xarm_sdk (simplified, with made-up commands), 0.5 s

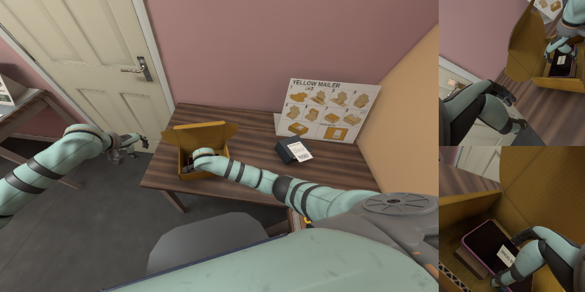R 444 -37 835, -1 -4 -100, 100 -9 0, 69, tips 13 -2 105, 17 79 106, 4 80 106. L 465 197 974, 0 0 -100, -83 56 0, 38, tips 13 -14 104, 17 -64 106, 3 -65 105. Base. Head -14 52. Camera 88 -17 1454, 56 -15 -81, -24 -97 1
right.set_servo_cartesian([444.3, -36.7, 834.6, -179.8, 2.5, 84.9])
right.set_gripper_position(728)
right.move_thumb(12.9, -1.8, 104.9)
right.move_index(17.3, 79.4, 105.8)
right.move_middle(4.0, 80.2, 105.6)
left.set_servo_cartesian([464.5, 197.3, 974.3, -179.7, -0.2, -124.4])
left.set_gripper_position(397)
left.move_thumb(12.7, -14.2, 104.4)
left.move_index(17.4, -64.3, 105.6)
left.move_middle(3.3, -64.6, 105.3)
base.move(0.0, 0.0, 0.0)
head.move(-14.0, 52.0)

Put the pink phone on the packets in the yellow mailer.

right.set_servo_cartesian([444.3, -36.6, 834.9, -179.8, 2.5, 84.9])
right.set_gripper_position(758)
right.move_thumb(12.9, -3.0, 104.8)
right.move_index(17.4, 80.5, 105.8)
right.move_middle(4.0, 82.5, 105.6)
left.set_servo_cartesian([468.9, 196.1, 959.2, -186.6, 0.0, -159.3])
left.set_gripper_position(403)
left.move_thumb(12.8, -13.6, 104.5)
left.move_index(17.3, -64.5, 105.6)
left.move_middle(3.3, -64.4, 105.6)
base.move(0.1, 0.0, 0.0)
